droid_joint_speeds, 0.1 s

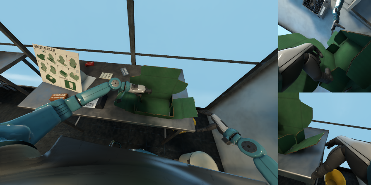R joints -23 47 0 107 81 -22 0, 380 -308 37, 21 58 -79, 98 -10 19, 96, tips 15 -12 123, 21 106 124, 4 106 125. L joints 38 33 -54 87 99 -36 -74, 480 42 82, 30 -42 -86, -8 88 -46, 28, tips 16 -17 107, 16 -78 108, 7 -43 74. Torso joints 409. Base. Head 11 53. Camera 108 14 597, 59 11 -80, 19 -98 0

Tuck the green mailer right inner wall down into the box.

[0.00, -0.47, 0.20, 0.58, -1.51, -0.58, 1.03, 0.00, 0.000, 0.000, 0.000, 0.000, 0.000, 0.000, 0.000, 0.000, 0.000, 0.01, 0.02, 0.00, 0.03, -0.01, 0.00, 0.03, 0.64, 0.000, 0.000, 0.000, 0.000, 0.000, 0.000, 0.000, 0.000, 0.000, -0.008, 0.000, 0.000, 0.00, 0.00, 0.00]
